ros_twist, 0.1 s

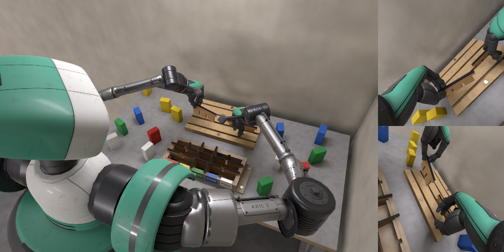R 539 -204 86, 0 2 -100, 83 55 1, 18, tips 15 30 124, 24 63 126, 6 63 125, -10 40 66, -21 39 59. L 579 -13 125, 0 1 -100, -98 22 1, 1, tips 15 -39 124, 23 -55 125, 7 -56 125, -9 -40 59, -21 -40 53. Base. Camera -146 -391 882, 59 34 -73, 42 -90 -8

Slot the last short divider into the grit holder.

right_twist: {linear: {x: 0.133, y: -0.072, z: 0.006}, angular: {x: -0.05, y: 0.03, z: -1.15}}
right_gripper: {position: 0.019}
right_thumb: {thumb_x: 0.000, thumb_y: 0.000, thumb_z: 0.000}
right_index: {index_x: 0.000, index_y: 0.000, index_z: 0.000}
right_middle: {middle_x: 0.000, middle_y: 0.000, middle_z: 0.000}
right_ring: {ring_x: 0.000, ring_y: 0.000, ring_z: 0.000}
right_little: {little_x: 0.000, little_y: 0.000, little_z: 0.000}
left_twist: {linear: {x: -0.130, y: -0.026, z: 0.002}, angular: {x: 0.03, y: -0.06, z: -1.19}}
left_gripper: {position: 0.000}
left_thumb: {thumb_x: 0.000, thumb_y: 0.000, thumb_z: 0.000}
left_index: {index_x: 0.000, index_y: 0.000, index_z: 0.000}
left_middle: {middle_x: 0.000, middle_y: 0.000, middle_z: 0.000}
left_ring: {ring_x: 0.000, ring_y: 0.000, ring_z: 0.000}
left_little: {little_x: 0.000, little_y: 0.000, little_z: 0.000}
cmd_vel: {linear: {x: 0.000, y: 0.000}, angular: {z: 0.00}}
